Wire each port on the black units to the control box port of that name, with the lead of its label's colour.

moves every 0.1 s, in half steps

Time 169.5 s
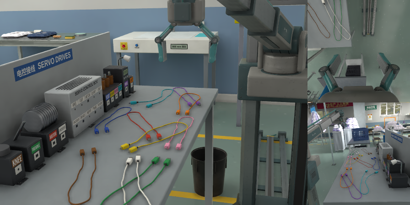C517 R516542454500600500596500471096e529493474

R500500500500500500460
R499504515500500500460
R496512539500500500460
R492524572500500500460
R488534600500500500460
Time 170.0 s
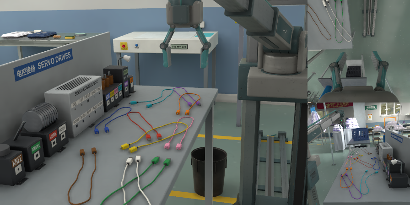C517 R516544461500600500596500471063e528495479

R486540620498502501460
R486544631498502501470
R485544635496504501500
R484546638496504501500
R484546638494506502500
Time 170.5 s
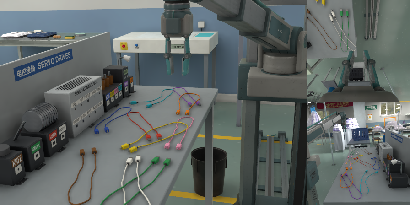C517 R513553487499600498595500469026e528503504

R485546637494508502500
R485546637492510502500
R484546638493510504500
R484546640493510504500
R485546637493508504500
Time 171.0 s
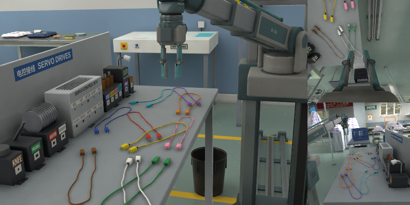C517 R510562515497600492593500463026e528512533

R485546637492510502500
R485546637492510502500
R484546638493510504500
R486544639493510504500
R485544637493510504500
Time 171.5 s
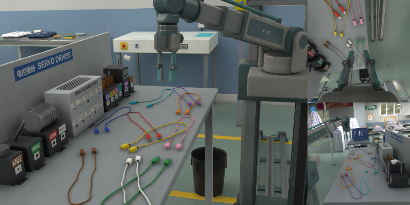C517 R507572542494599487590500457026e529522561

R485544637493510504500
R484546638493510504500
R486546639493508504500
R486546639493508504500
R485546637493510504500
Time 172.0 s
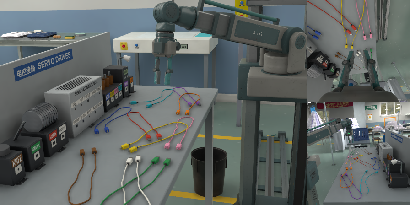C517 R504580567491598482588499452026e531530588

R485546637493510504500
R485546637493510504500
R485546637494510506500
R485546637494510506500
R485546637494510506500
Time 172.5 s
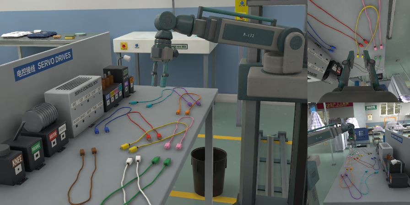C517 R501590598486596477584500446026e533539614

R485546637494510506500
R486546639496510506500
R486546639496510506500
R486546639495510504500
R484546638493510504500
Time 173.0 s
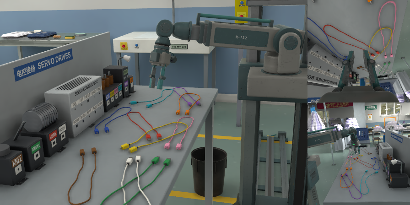C517 R498599625481595474580500440026e534548638

R484546638495508504500
R484546638496508506500
R485546637497506505500
R487546635497506503500
R488548624
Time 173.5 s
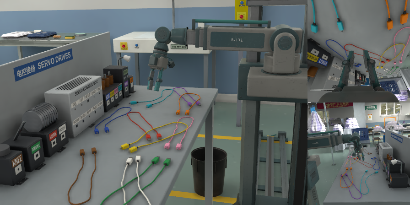C517 R496609653477593471577499436026e533556661

R487550609501504502500
R489552583
R494554554
R497544530
hold
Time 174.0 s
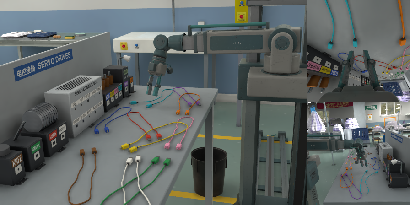C517 R494618666476593471576500435026e531564674

R499512504500500500500
hold
hold
R500500500
R498504501
R490518501
